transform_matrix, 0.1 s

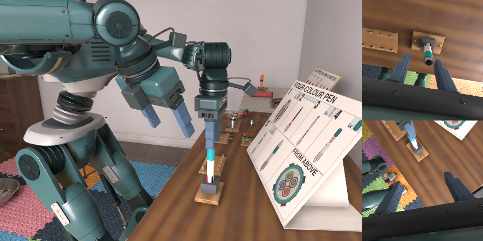R 409 -267 233, 22 46 -86, 91 -42 0, 80. L 463 -99 147, 0 3 -100, -5 -100 -3, 46. Base. Camera 569 -702 377, -29 91 -28, 95 30 -1
right matrix: 0.364 0.906 0.216 0.409 0.782 -0.423 0.458 -0.267 0.506 0.002 -0.862 0.233; gripper: 0.080
left matrix: 0.999 -0.054 0.001 0.463 -0.054 -0.998 0.031 -0.099 0.000 -0.031 -1.000 0.147; gripper: 0.046
base: 0.000 0.000 0.000

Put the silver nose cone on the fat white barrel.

right matrix: 0.364 0.906 0.216 0.409 0.782 -0.423 0.457 -0.267 0.506 0.002 -0.863 0.233
left matrix: 1.000 -0.010 0.011 0.467 -0.010 -0.999 0.037 -0.053 0.010 -0.037 -0.999 0.155
